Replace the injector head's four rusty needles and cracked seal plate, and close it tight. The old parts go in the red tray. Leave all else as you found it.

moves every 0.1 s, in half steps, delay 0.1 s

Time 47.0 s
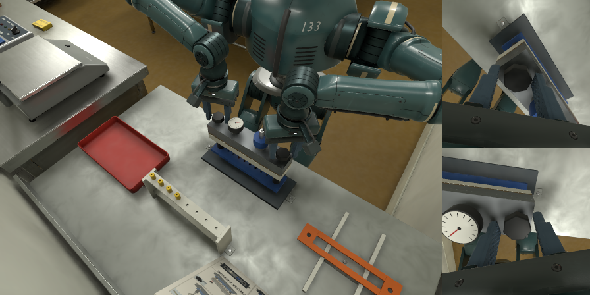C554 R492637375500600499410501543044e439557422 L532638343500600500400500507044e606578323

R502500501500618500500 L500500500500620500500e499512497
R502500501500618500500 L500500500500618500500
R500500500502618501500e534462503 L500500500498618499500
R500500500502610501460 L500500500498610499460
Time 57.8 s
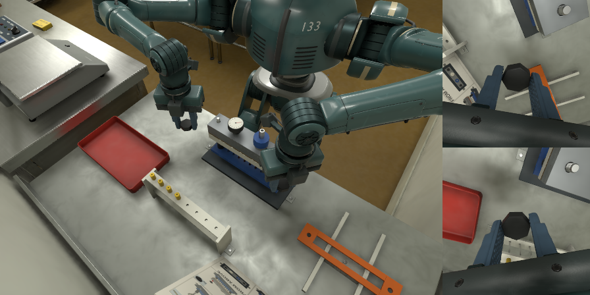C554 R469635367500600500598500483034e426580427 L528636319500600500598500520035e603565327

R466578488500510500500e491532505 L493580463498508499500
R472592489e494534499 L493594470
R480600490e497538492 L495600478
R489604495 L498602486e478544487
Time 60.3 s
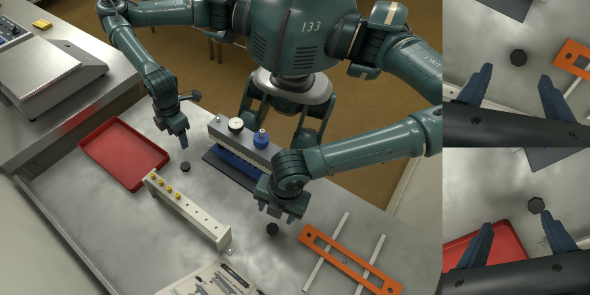C554 R459655375500600499556499417063e421590440 L526657313500600501583501444062e598578322

R489432555500602500504 L498436513500600500504
R488434556500602500500 L498436513500600500500
R491434556500600500503 L497436514500600500503
R492442547500588500500 L497438519500596500500
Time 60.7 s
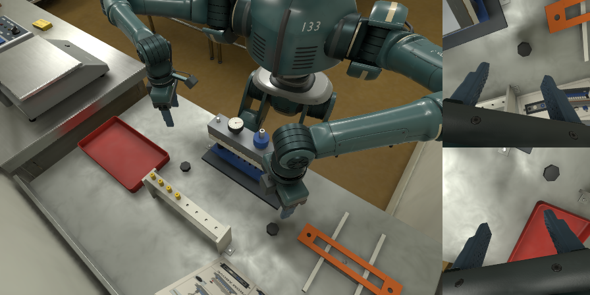C554 R457640388500600498483498402071e420586454 L525643316500600501522501403070e600574323

R493454537503570499500 L497442525500588500500
R496474522503540499500 L497448534500576500500e498478508
L493454546500564500503
L491462560500546500500
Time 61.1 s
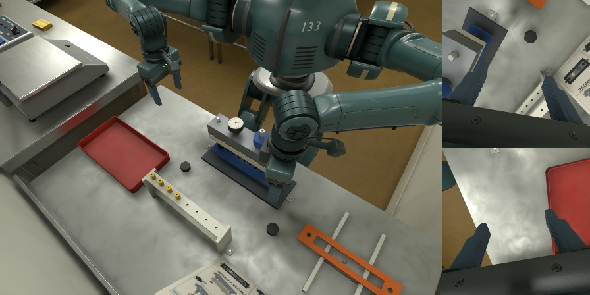C554 R455630396500600499437499423074e421586462 L525630321501600501458501409073e601571324

R499502497500500500500 L488472574500530500500
L486480587500516500500
R500500500 L486486596
L486496591
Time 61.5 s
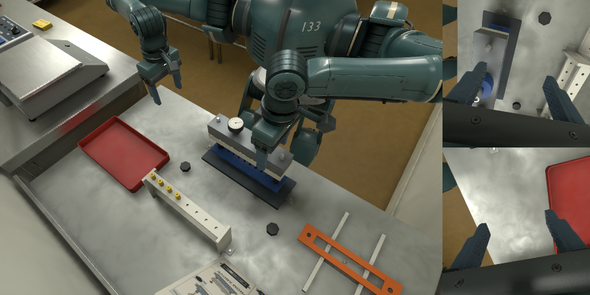C554 R455630396500600499436499423074e421586462 L522623337500600500436501423076e598567326

L485510575
L488530547e471494506
L491542522
L495530506
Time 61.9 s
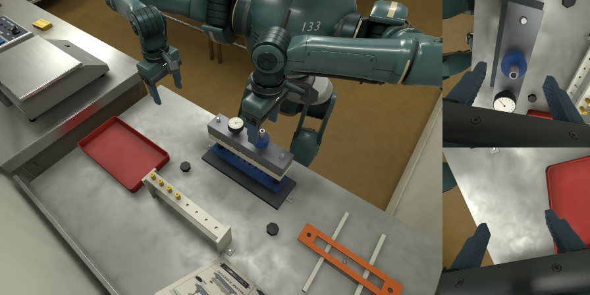C554 R455630396500600499436499423074e421586462 L519625353501600500436501423076e591564328

hold
L500500500
hold
L499502502
L489514508
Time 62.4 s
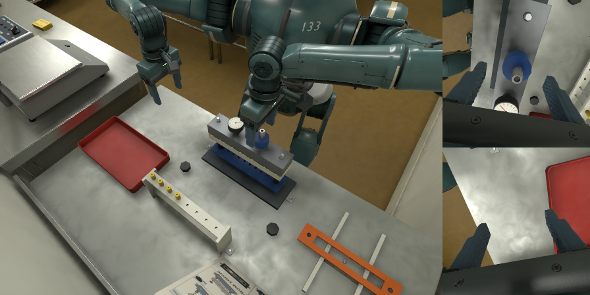C554 R455630396500600499436499423074e421586462 L518629354500600501436501423076e589565328

L479526516
L474534521
L473540523
L480540517
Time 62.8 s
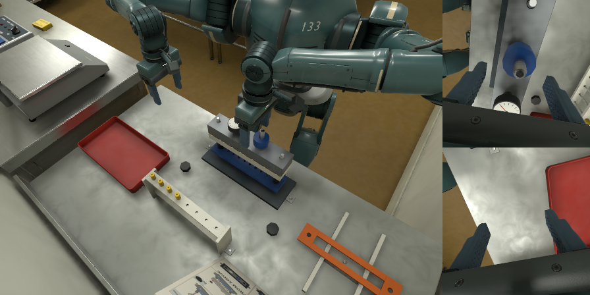C554 R455630396500600499436499423074e421586462 L515634357500600501436501423076e584566328

L486536511499500502500
L494534504
L499530502
L502518501
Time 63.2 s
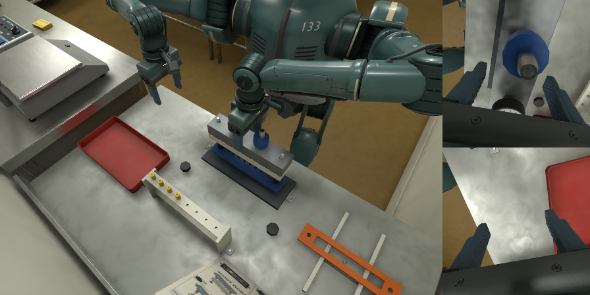C554 R455630396500600499436499423074e421586462 L511642360500600500436500423076e579570327

L500506500
hold
L500500500500500500460
L500500500500500500460
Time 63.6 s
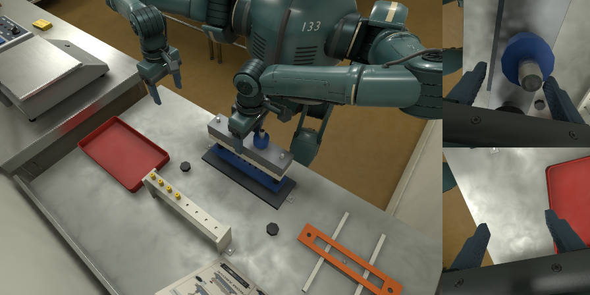C554 R455630396500600499436499423074e421586462 L512644360500600500436500423076e578571327

L500500500500500500460
L500500500500500500460
L500500500500500500490
L500500500500500500490
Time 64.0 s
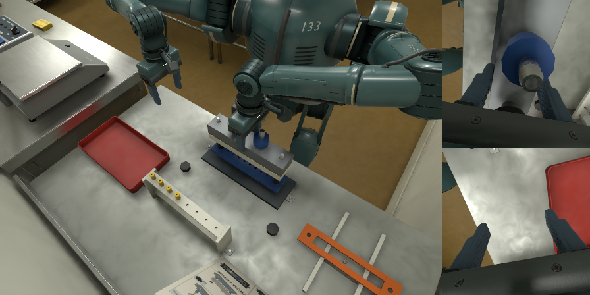C554 R455630396500600499436499423074e421586462 L512645360500600500436500423056e578571327

L500500500500500500490
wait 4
L500476500
L500450500
L498430499
L498422499e511464514
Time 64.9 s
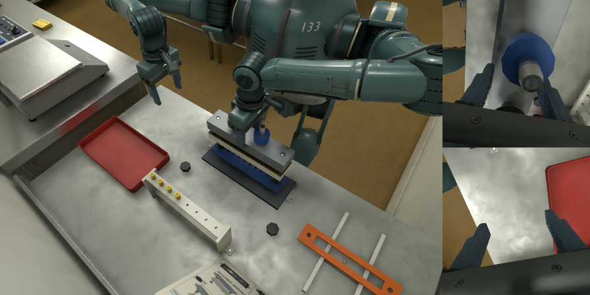C554 R455630396500600499436499423074e421586462 L512638360500600500436500423056e579569327

L486434487e505470513
L473452469
L457474448
L442488432
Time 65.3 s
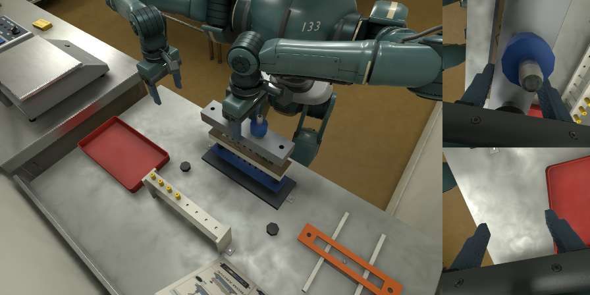C554 R455630396500600499436499423074e421586462 L508627355500600501436501423056e580564330

L440502428
L444510432499500502500
L457530448
L471550464
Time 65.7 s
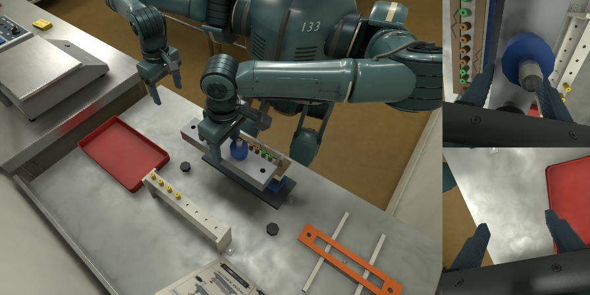C554 R455630396500600499436499423074e421586462 L496629340500600501436501423056e572569330

L485572481e483534494
L493586492e488536492
L498596499e488542492
L501598503e490544493
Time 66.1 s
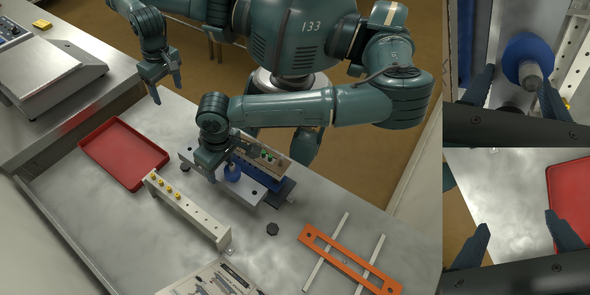C554 R455630396500600499436499423074e421586462 L492647336500600501436500423056e568577328

L501596503
L502592501
L500580500
L502564501
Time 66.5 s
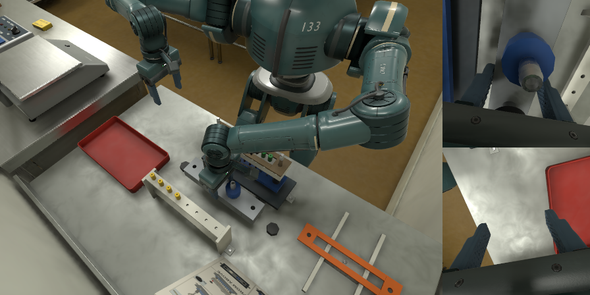C554 R455630396500600499436499423074e421586462 L492669337500600501436500423056e565588327

L502544501
L500528500
L499510502
L500504500500500500520
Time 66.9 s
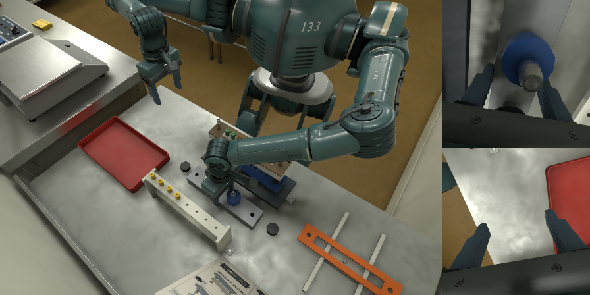C554 R455630396500600499436499423074e421586462 L492679337500600501436500423056e563595327

L500498500
hold
L502502501
hold
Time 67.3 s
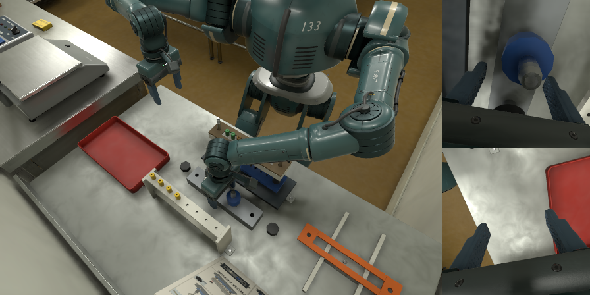C554 R455630396500600499436499423074e421586462 L492679337499600500436500423076e563595327

hold
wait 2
L500472500
R504500497 L504444497
R523500485e501478476 L518434486
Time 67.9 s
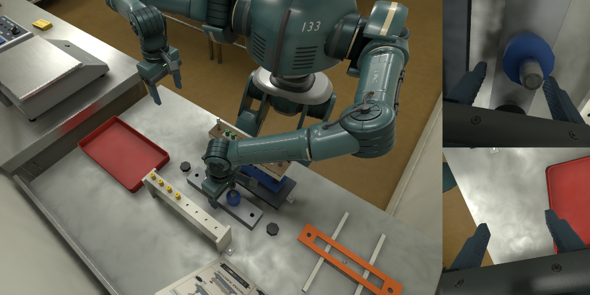C554 R455630396500600499436499423074e421586462 L492677337500600501436500423076e563594327

R546500469e501468447 L538440472
R568500457 L559456453
R581502448 L571470441
R587502445 L577476438e582480482
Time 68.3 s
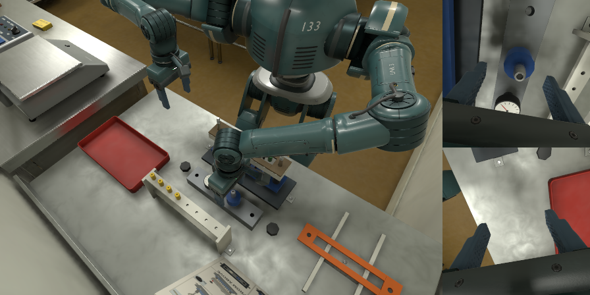C554 R464630390500600499436499423074e421580452 L500665331499600500436500423076e573587324

R587502445 L580478437e582482487
R587502445 L580480437500500500500e582488491
R587502445 L581482439e580494495
R587502445 L582488442e579500499
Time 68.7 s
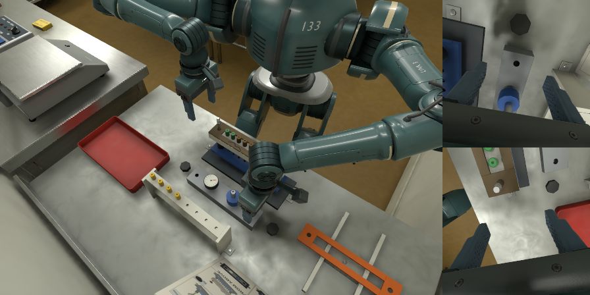C554 R483631378499600499436499423074e428573428 L517660316499600500436500423076e591584321

R585502444 L585494446e579500503
R578510449 L589502450e577504507
R569518456 L592506454e577504511
R552534463 L593508456
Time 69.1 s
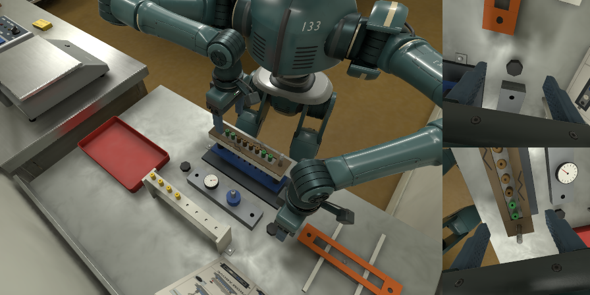C554 R502632366499600499436499423074e440570408 L536658304499600500436500423076e608584321

R536546471 L592510458500500500503
R526550479 L592512458
R519546485 L589512459
R511528492 L575510465
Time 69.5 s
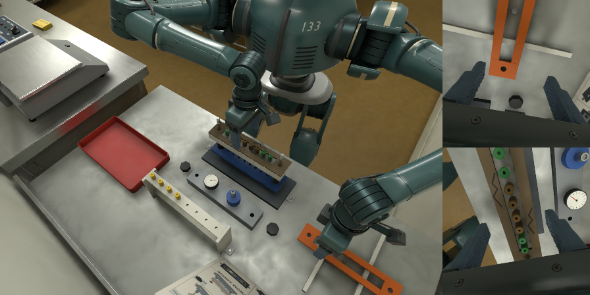C554 R511641360499600499436499423074e448573398 L557660295499600500436500423079e624586325

L558508473
L532504485
hold
hold
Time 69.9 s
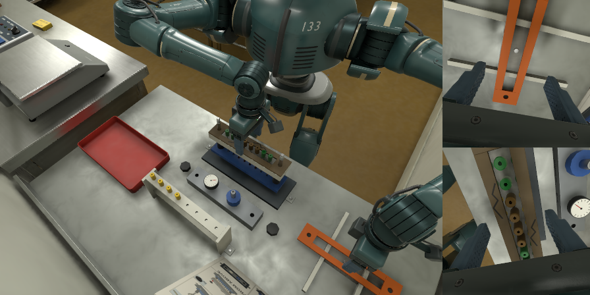C554 R512644358499600499436499423074e449575396 L570662289500600501436500423079e632589328

hold
R499508502501500498500
R499518502
R497522501
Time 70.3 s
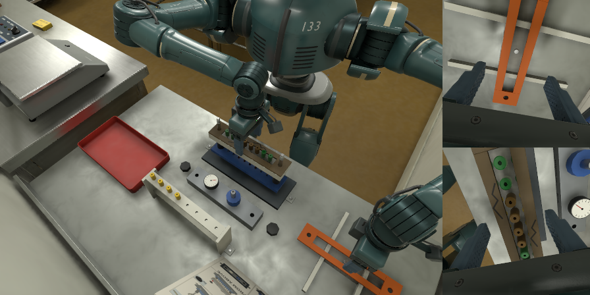C554 R512646359500600499436499423074e448576396 L570662289500600500436500423079e632589328

R499520502502500501500
R499512502
hold
hold
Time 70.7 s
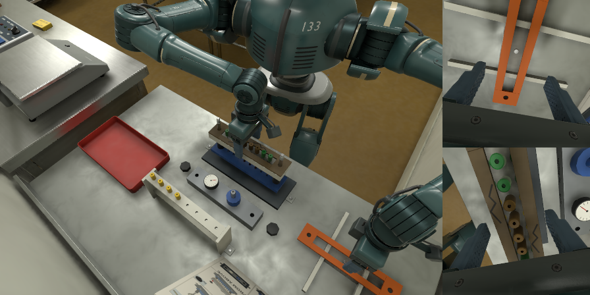C554 R512649359500600500436500423074e448578395 L569662289500600500436500423079e632589328

R500500500500500500460
R500500500500500500460
R500500500500500500460
R500500500500500500460
R500500500500500500460
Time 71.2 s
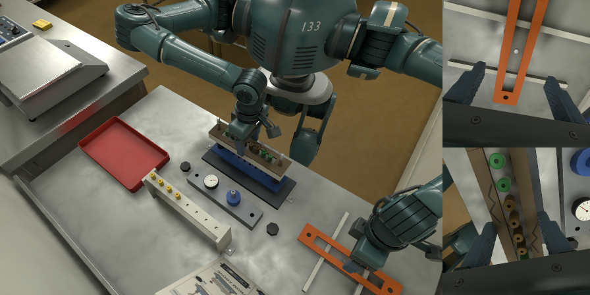C554 R512649359500600500436500423055e448578395 L569662289500600500436500423079e632589328

R500500500500500500490
R500500500500500500490
R500500500500500500490
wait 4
R500476500
R500448500e501470512
R498432499e501462516
